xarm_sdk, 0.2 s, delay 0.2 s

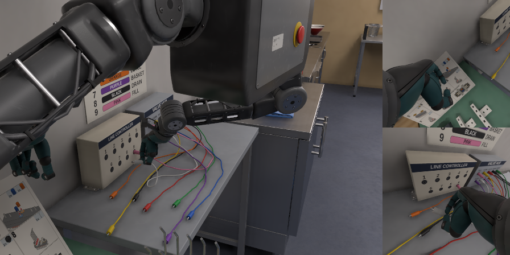R 398 -149 101, 10 32 -94, 81 -58 -11, 0, tips 17 37 107, 20 52 108, 7 45 63, -10 43 56. L 334 258 266, -21 0 -98, -98 1 21, 8, tips 17 -30 107, 18 -64 108, 6 -44 74, -10 -40 66. Base. Camera -306 647 672, 50 -77 -39, -84 -55 0
right.set_servo_cartesian([397.7, -149.4, 101.2, -173.2, -18.3, 52.4])
right.set_gripper_position(0)
right.move_thumb(16.9, 36.7, 106.5)
right.move_index(19.9, 51.9, 108.0)
right.move_middle(6.7, 45.1, 62.5)
right.move_ring(-10.0, 43.1, 55.6)
left.set_servo_cartesian([333.7, 258.2, 265.8, 167.7, -0.3, -90.3])
left.set_gripper_position(75)
left.move_thumb(17.5, -30.2, 106.8)
left.move_index(17.6, -63.8, 107.8)
left.move_middle(6.2, -43.5, 74.0)
left.move_ring(-10.0, -40.3, 66.2)
base.move(0.0, 0.0, 0.0)

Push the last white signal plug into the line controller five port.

right.set_servo_cartesian([434.8, -237.3, 105.4, -170.8, -16.4, 28.6])
right.set_gripper_position(1)
right.move_thumb(18.3, 44.1, 103.1)
right.move_index(20.5, 45.4, 104.4)
right.move_middle(6.7, 44.3, 63.3)
right.move_ring(-10.0, 42.3, 56.3)
left.set_servo_cartesian([334.1, 258.0, 266.2, 167.7, -0.3, -90.3])
left.set_gripper_position(78)
left.move_thumb(17.5, -29.4, 106.9)
left.move_index(17.5, -63.8, 107.6)
left.move_middle(6.1, -43.8, 73.7)
left.move_ring(-10.0, -40.0, 66.3)
